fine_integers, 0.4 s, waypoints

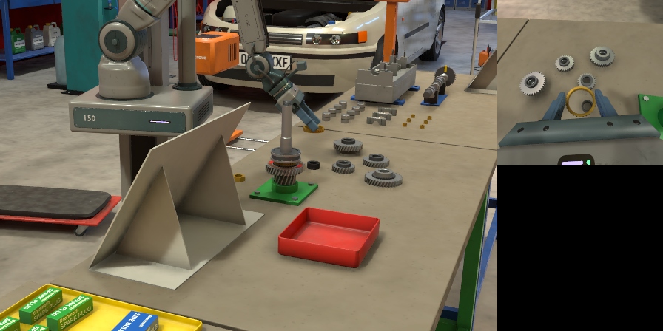R 59 545 925, 1 70 -71, 100 -2 0, 56. Base. Camera 2010 658 1420, -94 -14 -30, -15 99 1
5908,54485,92465,-17798,-17485,-7307,5596,0,0,0

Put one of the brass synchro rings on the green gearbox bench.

-1061,55922,85591,-16528,-18441,-6771,4219,3,5,-3
